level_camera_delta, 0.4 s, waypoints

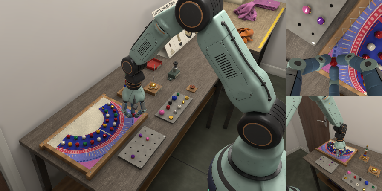R -6 767 832, 1 100 -1, -91 1 42, 12, tips 0 -15 145, 11 7 145, -12 7 144. Base. Camera 1646, 3 62 78, 100 -5 0

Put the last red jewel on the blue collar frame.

R395501564501492500488t500503499i496498498m504498498 B500500500
